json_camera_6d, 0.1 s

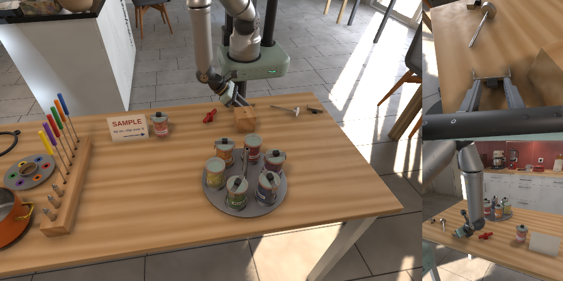R 147 -139 1068, 76 55 35, -17 69 -70, 37. Base. Camera 667, -2 -71 -70
{"arm": {"position": [0.147, -0.139, 1.068], "rotation": [0.630, -0.469, -0.619, -0.174, 0.692, -0.701], "gripper": 0.037}, "base": [0.000, 0.000, 0.000]}

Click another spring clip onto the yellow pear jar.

{"arm": {"position": [0.146, -0.140, 1.067], "rotation": [0.631, -0.468, -0.619, -0.174, 0.692, -0.701], "gripper": 0.008}, "base": [0.000, 0.000, 0.000]}
